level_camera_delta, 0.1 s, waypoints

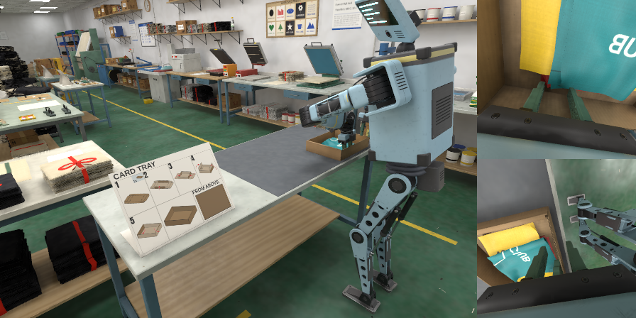R 724 577 1623, -15 98 -13, 65 0 -76, 37. L 599 652 1544, 14 99 -2, 75 -9 65, 45. Base. Camera 1474, -2 40 92, 100 5 0

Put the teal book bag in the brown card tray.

R499500500 L501501501500500500499 B500501500
